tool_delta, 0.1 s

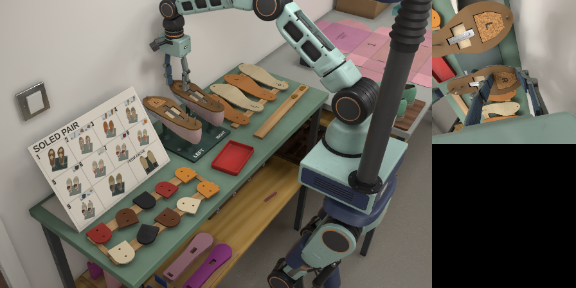R -139 831 1395, 0 100 0, -81 0 59, 64. Base. Camera 1006, 0 62 78, 100 0 0

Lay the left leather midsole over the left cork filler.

R493498484500500500500 B500500500
